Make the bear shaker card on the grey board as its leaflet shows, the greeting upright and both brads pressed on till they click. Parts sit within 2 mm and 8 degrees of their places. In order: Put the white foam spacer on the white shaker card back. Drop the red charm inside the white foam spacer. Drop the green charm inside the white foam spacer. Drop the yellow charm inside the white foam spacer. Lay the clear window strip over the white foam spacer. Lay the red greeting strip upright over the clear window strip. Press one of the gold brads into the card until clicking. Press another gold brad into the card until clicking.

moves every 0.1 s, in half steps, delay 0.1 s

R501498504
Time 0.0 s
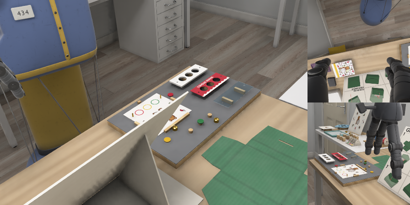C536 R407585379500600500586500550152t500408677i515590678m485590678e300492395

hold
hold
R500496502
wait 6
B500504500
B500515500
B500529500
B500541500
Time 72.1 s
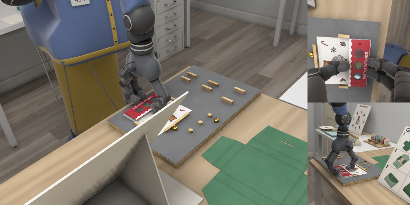C536 R490636439498600501428498570041t500467659i515530660m485530660e401492415

R501502504
hold
R500498502
hold
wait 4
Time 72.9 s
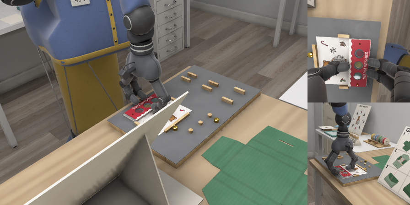C536 R490637439499600501428498570041t500467659i515530660m485530660e401492415

Rt500503499i500497499m500497499
Ri500498499m500498499
Rt500501500i500501500m500501500
Rt500498500i500504500m500504500
Rt500497501i500505501m500504501
Rt500496501m500505501
Rm500502501
Rm500501500
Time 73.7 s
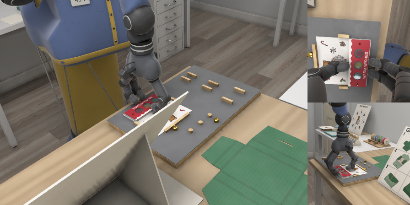C536 R490637439499600501428498570048t500464659i515535661m485535661e401492415

hold
Rt500501500
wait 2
R500488502t500505499i500495499m500495499
R502478502500502500500t500511499i500488499m500488499
R508470501498508500500
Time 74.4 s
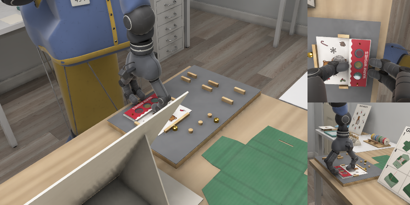C536 R490635439499600501429498570039t500469659i515530660m485530660e400491416

R517468495498516500500t500512500i500488500m500488500
R536476486500536500500t500500499i500500499m500500499
R555490476500556500500t500502498i500498499m500498499e534516494
R572498469500574500500t500501500i500496500m500496500e552526493
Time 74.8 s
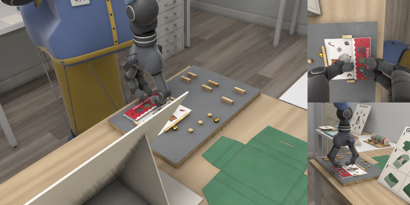C536 R495630436499600501444499583024t500476658i515522660m485523659e404491416

R582498468498584500500i500496501m500496501e557534490
R585498463498588500500t500503501i500496501m500496501e559538490
R585498465498588498500t500502499i500498499m500499499e559540492
R583498463498588498500t500506497i500495498m500495498e560542494
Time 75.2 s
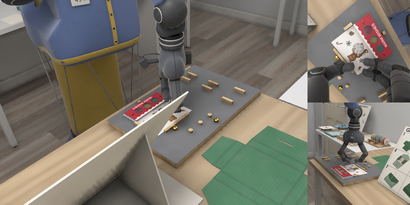C536 R513630428498600501505499600017t500479658i515518660m485518660e417498415

R583496465498586498500t500499500i500499500m500499500e560544496
R581498466498582498500t500502499i500497499m500497499e560544498
R574500469498576498500t500499502i500502501m500502501e557542498
R557506476498558498500e544538498
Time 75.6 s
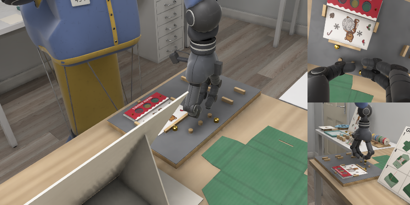C536 R531631420499600501564500577012t500481657i515515659m485516659e430507415

R538514487500538498500m500502501e530532497
R517516495500520498500
R506516499
R502508502498502500500
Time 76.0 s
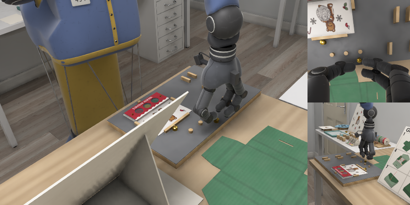C536 R538634417500600501581499558014t500481659i515517660m485518660e434512415

R500500502498500500500
hold
R500498502
hold
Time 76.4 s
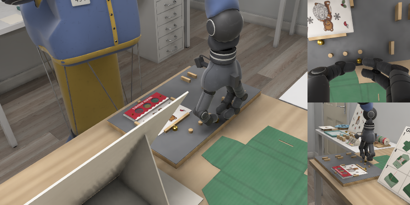C536 R538635417500600501581500558014t500481659i515517660m485518660e435512415

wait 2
R501500504
R501502504
R501506504
R503510504
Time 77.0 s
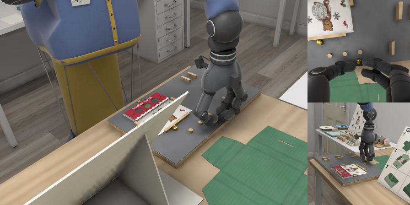C536 R538636417500600501581500558014t500481659i515517660m485518660e435513414

R503510504
R500508502
R498504502
hold
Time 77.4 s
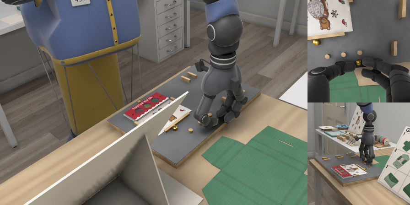C536 R538638417500600501581500558014t500481659i515517660m485518660e435514414

R501500504
Rt500505500i500496500m500496500
R502498502t500506500i500495500
Ri500495500m500495500
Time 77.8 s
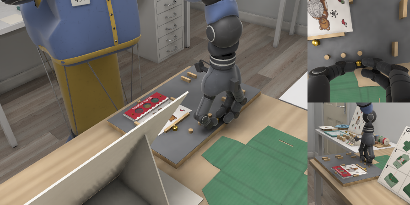C536 R539638417500600501581500558008t500484659i515515660m485515660e435514414

Rt500504500i500495500m500495500
Rt500499500i500500499
Ri500500499m500495500
Rt500501499i500498499m500501500
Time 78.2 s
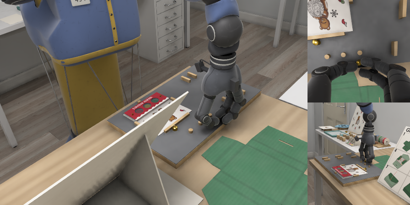C536 R539638417500600501581500558005t500485659i515514660m485510660e435514414

Rt500503498i500497499m500500499
Rt500504498i500496499m500500499
Rm500498499
Rt500504498
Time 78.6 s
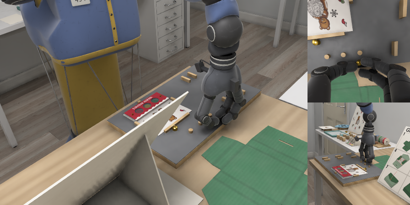C536 R539638417500600501581500558004t500485659i515514660m485510659e435514414

hold
Ri500495498
hold
hold
R501492504
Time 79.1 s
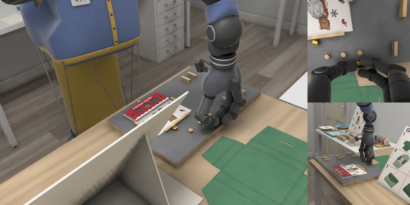C536 R539638417500600501581500558003t500485659i515514660m485509659e435514414

R501484504
R498472502
R495464505
R484468515500502500500
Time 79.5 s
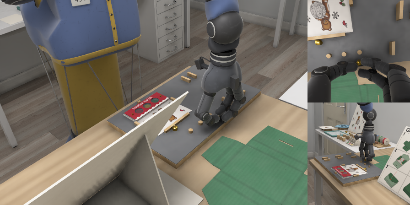C536 R538634417500600501581500558003t500486659i515514661m485509659e434512415

R472478525500506500500
R450488541500508500500e459490489
R433496558500510500500e449492485
R421498569500514500500e440496482
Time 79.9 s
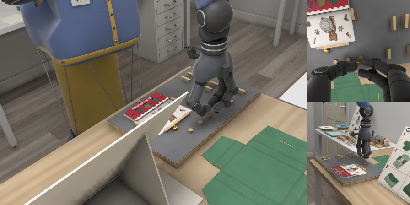C536 R530631424500600500584499554003t500486659i515514661m485509659e424508412

R417498571500514502500e438500482
R415498572502514502500e440500484
R419500569502514502500e445502485
R431502559502512502500e455504487
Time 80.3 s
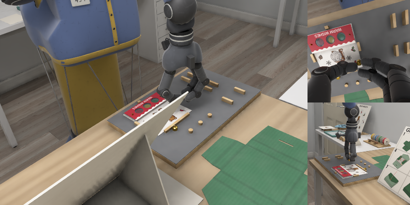C536 R511631439501600500589499545003t500486659i515514661m485509659e411507409

R447506548502508502500
R469512530
R484516515500502502500
R495510507
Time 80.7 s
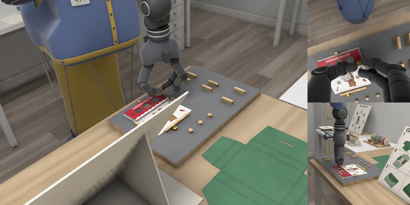C536 R501633447501600500591499541003t500486659i515514661m485509659e407509407

hold
R500496502502500502500
hold
R500498502
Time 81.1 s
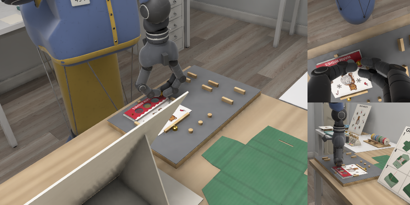C536 R501634447500600501592500540003t500486659i515514661m485509659e407509407

hold
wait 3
R501500504
R501504504
R501504504
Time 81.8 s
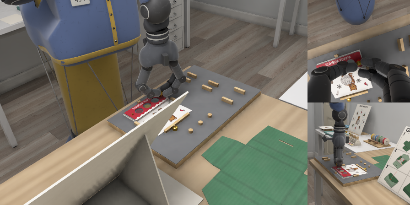C536 R501634447500600501592500540003t500486659i515514661m485509659e407510407

R500504502
R500504502
R500504502t500503499i500494497
R501504504
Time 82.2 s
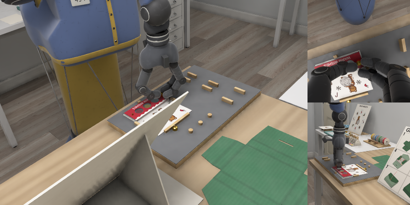C536 R501635447500600501592500540003t500486659i515514661m485509659e408511407

R501504504
R500504502
R500504502
R500506502
hold
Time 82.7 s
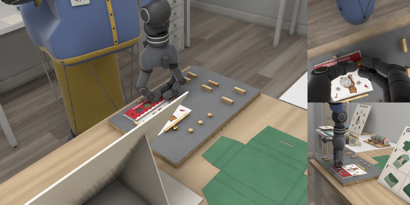C536 R501636447500600501592500540003t500485659i515514660m485509659e408511406

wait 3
R500500502t500502499i500497499
R500498502t500500499i500499500
Rt500498500i500501500m500502500
Rt500497500i500503500m500503500
Rt500496500i500505500m500505500
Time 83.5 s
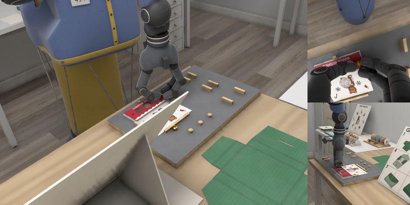C536 R501636447500600501592500540006t500484659i515515660m485510659e408511406

hold
Ri500501500m500505501
Rm500504501
R501496504t500497500i500502500m500506501
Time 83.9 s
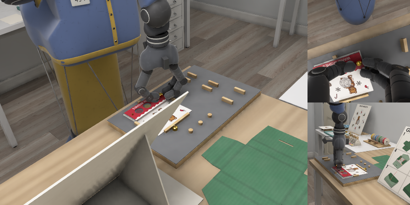C536 R501636447500600501592500540013t500481659i515518660m485515659e408511406

R500488502t500494500i500506500m500508501
R502478498498504500500
R504472485498512500500
R506472466500520500500e482490501
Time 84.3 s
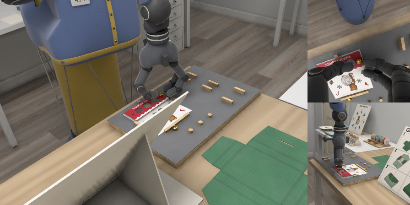C536 R501633446500600500593500536025t500475659i515523660m485523660e407509407

R509482437500536500500e479502496
R513494412500552500500e480516489
R515500400500558500500e483524487
R515498400498558500500e490522490
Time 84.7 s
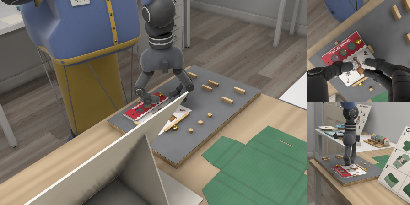C536 R504631428500600501600500502026t500475659i515524660m485523660e403511405

R512502417498550500500e499520492
R508510442498534500500e504508497
R505516471498518500500e507494503
R505516491498508498500e509488507
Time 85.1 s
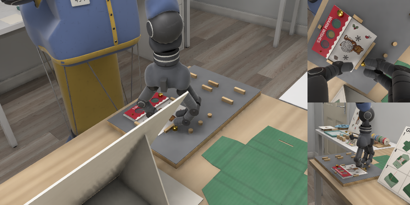C536 R506633414499600501597501475026t500475659i515524660m485523660e403512405

R502508500e505496503
R500500502
hold
hold
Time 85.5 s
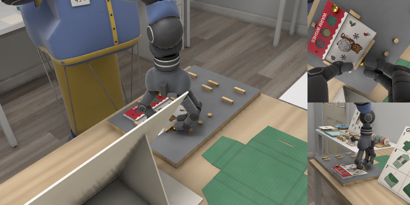C536 R506635414500600501597500474026t500475659i515524660m485523660e403511406

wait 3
R500500502
R500506502
R500508502
R501508504
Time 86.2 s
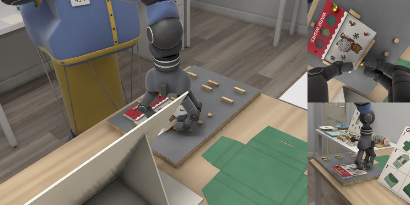C536 R506636414500600501597500474026t500475659i515524660m485523660e403512405

R499506504
R498506502
R496502501
R496500499
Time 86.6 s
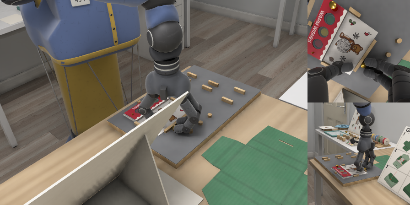C536 R506638414500600501597500474026t500475659i515524660m485523660e403513405

R493498497
R493498495
R493496493
R493496495
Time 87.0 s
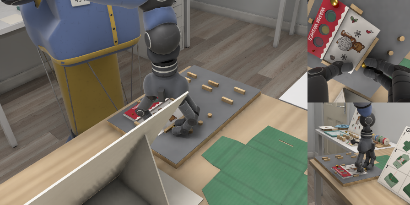C536 R504638412500600501597500474026t500475659i515524660m485523660e401513404

R493498495
R493498495
R493498493
R493498493
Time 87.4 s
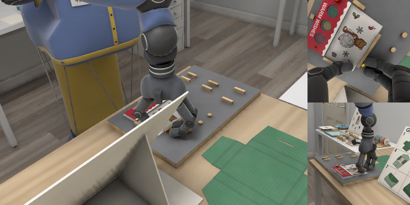C536 R503638411500600501597500474026t500475659i515524660m485523660e400514404

R493498493
R493496493
R493496495
R495498497
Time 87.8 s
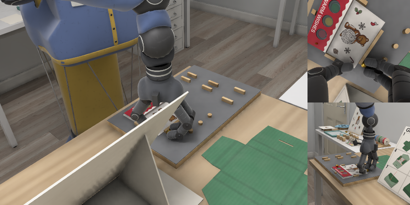C536 R501638409500600501597500474026t500475659i515524660m485523660e398514404

R498498498
hold
hold
hold
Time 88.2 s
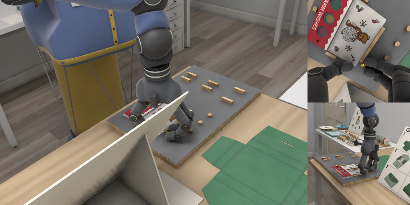C536 R500638408500600501597500474026t500475659i515524660m485523660e397514404

R506498501
R510498498
R513498496e514500502
R513498494t500505500i500496500m500495500
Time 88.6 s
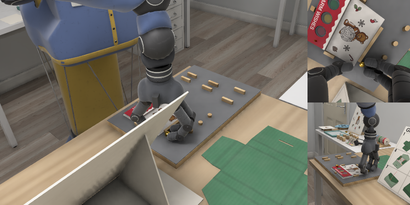C536 R502638407500600501597500474026t500475659i515524660m485523660e399514404

R511498494i500495500
R507500495i500495500
Rt500502499i500499499m500499499
Rt500501500i500499500m500499500
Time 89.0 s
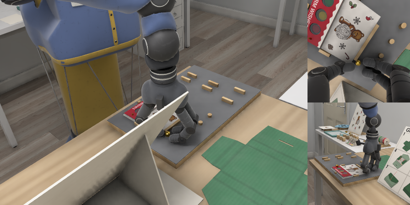C536 R504638405500600501597500474016t500480658i515519660m485518660e401514404

R501496504t500500499i500498499m500498499
Rt500499500i500500501m500500501
Rt500500501i500499500m500500501
Rm500501500
Rt500504500i500496500m500495499
R498498502t500505499i500495500
R497496505t500505500i500495500m500495500
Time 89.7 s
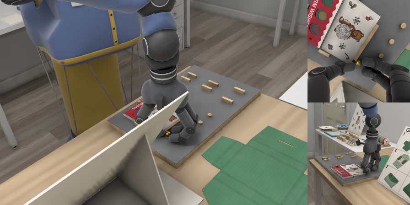C536 R504638406500600501597500474011t500482659i515516660m485516660e401514404

Rt500504500i500495500m500495500
Rt500500501i500499500m500495500
Rt500498499i500500499m500495500
Rt500501499i500498499m500501500
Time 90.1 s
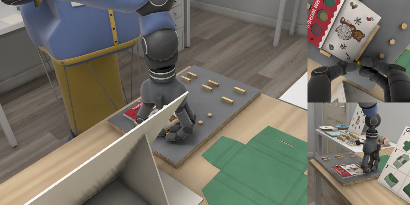C536 R503638406500600501597500474004t500485659i515514661m485510660e400514404

Rt500503498i500497498m500500499
R500498502t500505498i500496498m500499498
Rt500504498m500498499
R500494502
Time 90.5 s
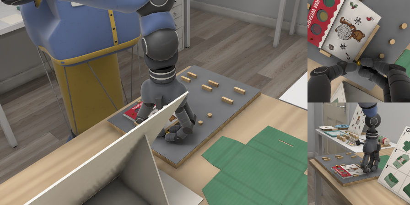C536 R503638406500600501597500474004t500485658i515514660m485509659e400514404

R500488502i500495498
R502476500
R500468502
R497468507
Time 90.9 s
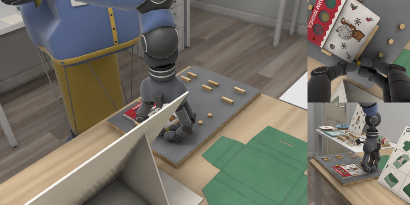C536 R503635405500600501597500474003t500485658i515514661m485508659e399512405

R488474512
R470484527500502500500e472490501
R451494547500504500500e455492500
R434496562500506500500e443498498
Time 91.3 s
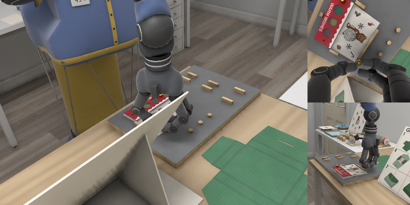C536 R498631409501600500596499473003t500485658i515514661m485508659e393509405

R423498570500506500500e435502497
R430500565500506502500e442504496
R444504554502506502500e457506497
R465510534
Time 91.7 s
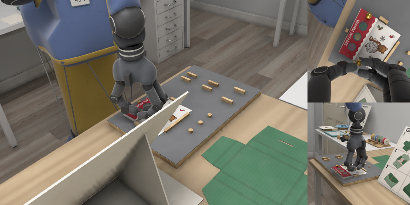C536 R483631423501600500595499469003t500485658i515514661m485508659e381508405

R483514519
hold
R499500504
hold
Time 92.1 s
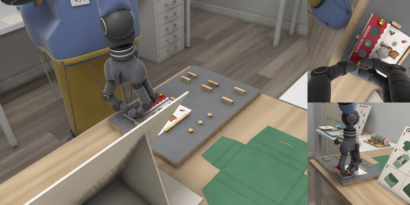C536 R479633426501600501595500468003t500485658i515514661m485508659e379510404

R500498502
hold
hold
hold
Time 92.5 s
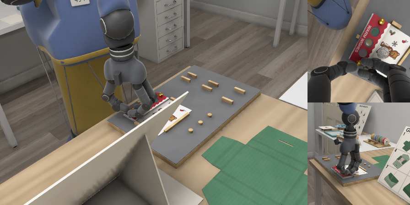C536 R479633426501600501595500468003t500485658i515514661m485508659e379510404

R501498504
R501500504
R501502504
R500504502
R500504502
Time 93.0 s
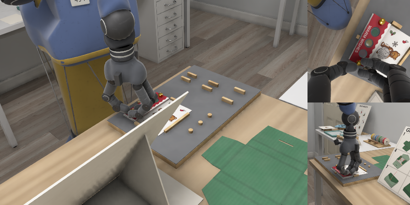C536 R479634427501600501595500468003t500485658i515514661m485508659e379510404

R502504502
R502504502
R500504502
R500504502
